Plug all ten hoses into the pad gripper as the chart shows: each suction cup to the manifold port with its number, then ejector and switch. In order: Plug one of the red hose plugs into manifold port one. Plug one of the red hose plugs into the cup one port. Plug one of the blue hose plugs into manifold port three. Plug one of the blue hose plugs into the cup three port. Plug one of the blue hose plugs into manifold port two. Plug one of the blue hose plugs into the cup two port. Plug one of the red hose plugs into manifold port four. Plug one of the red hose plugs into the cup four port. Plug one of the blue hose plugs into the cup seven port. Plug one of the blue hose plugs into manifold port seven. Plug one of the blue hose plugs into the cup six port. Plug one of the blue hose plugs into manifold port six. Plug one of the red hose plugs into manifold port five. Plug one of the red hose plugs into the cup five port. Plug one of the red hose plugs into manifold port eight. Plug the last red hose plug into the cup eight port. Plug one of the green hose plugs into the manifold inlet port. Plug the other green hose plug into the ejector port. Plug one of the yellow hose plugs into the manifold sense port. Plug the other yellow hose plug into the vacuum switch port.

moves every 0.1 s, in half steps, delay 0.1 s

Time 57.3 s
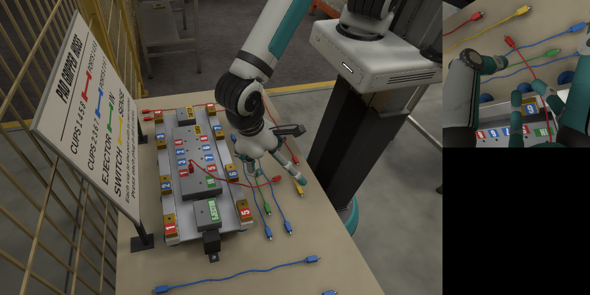C547 R529633364534592517419539456047t500469646i612463630m518526646r482526646l387463629e560507410

R542542537500476472500
R542544537500478472500
R543546535500482474500
R539550532501486483500
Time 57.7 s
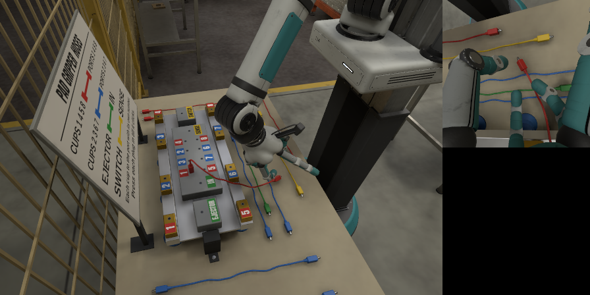C547 R538643372550583524437554444047t500469646i612463630m518526646r482526646l387463629e556514407

R531548525500490490500
R519540518499494494500
R510528510
R503514505
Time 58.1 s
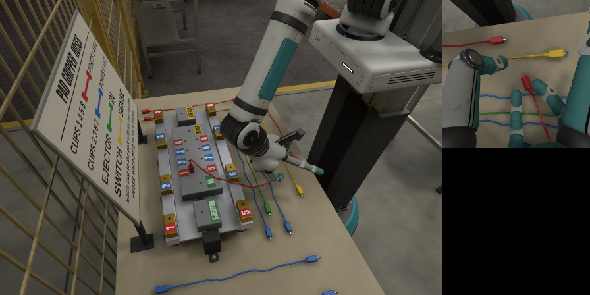C547 R544652376554579528445558440047t500469646i612463630m518526646r482526646l387463629e553521404

hold
hold
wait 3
R500498500
hold
